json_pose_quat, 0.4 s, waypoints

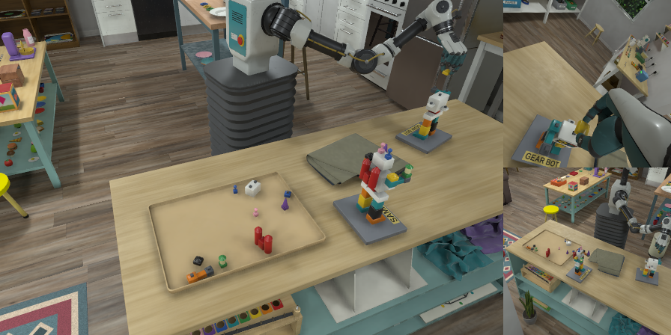R 473 -616 301, -1 0 -100, -5 -100 0, 10, tips 15 28 124, 15 61 126, 7 45 63, -10 43 56, -22 42 51. Base. Camera -842 -1282 833, 42 66 -62, 84 -54 -1
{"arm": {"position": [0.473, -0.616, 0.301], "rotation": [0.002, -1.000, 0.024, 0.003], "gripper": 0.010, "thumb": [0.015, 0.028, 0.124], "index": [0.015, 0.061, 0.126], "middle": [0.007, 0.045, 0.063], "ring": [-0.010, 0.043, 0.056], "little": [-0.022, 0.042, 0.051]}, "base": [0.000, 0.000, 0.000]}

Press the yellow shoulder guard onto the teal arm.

{"arm": {"position": [0.501, -0.628, 0.262], "rotation": [-0.002, -1.000, -0.018, 0.008], "gripper": 0.000, "thumb": [0.017, 0.043, 0.120], "index": [0.018, 0.047, 0.121], "middle": [0.007, 0.044, 0.063], "ring": [-0.010, 0.042, 0.056], "little": [-0.021, 0.041, 0.051]}}
